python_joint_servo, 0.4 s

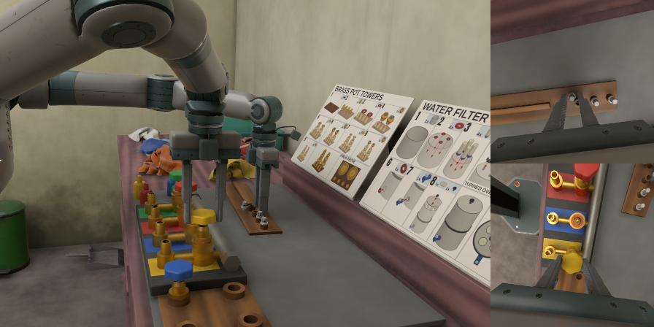R joints 124 43 -126 120 -73 69 157, 516 -234 957, -1 0 -100, 100 -2 -1, 50. L joints 88 11 -91 63 88 -87 -131, 735 39 867, 0 0 -100, -5 -100 0, 28. Torso joints 650. Base. Camera 344 -1045 1277, 29 92 -25, 96 -29 4
right.servo_j([2.159, 0.746, -2.205, 2.093, -1.282, 1.196, 2.742])
right.gripper.move(0.050)
left.servo_j([1.527, 0.186, -1.594, 1.095, 1.544, -1.516, -2.282])
left.gripper.move(0.028)
torso.move(0.650)
base.move(0.000, 0.000, 0.000)

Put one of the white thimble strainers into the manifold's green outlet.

right.servo_j([2.158, 0.750, -2.201, 2.098, -1.291, 1.199, 2.702])
right.gripper.move(0.040)
left.servo_j([1.530, 0.184, -1.592, 1.093, 1.546, -1.520, -2.282])
left.gripper.move(0.009)
